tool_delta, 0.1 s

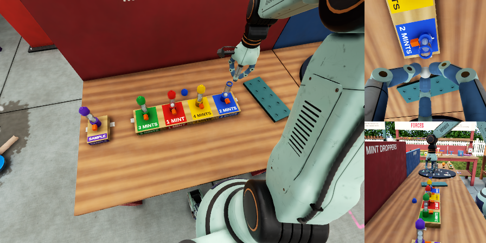R 222 495 473, 1 100 0, 45 0 89, 14, tips 0 -15 146, 14 7 146, -12 7 146. Base. Head -14 62. Camera 685, 0 88 47, 100 0 0

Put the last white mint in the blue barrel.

R510494511500500500486t500504498i494497497m506496497 B500500500 E501500
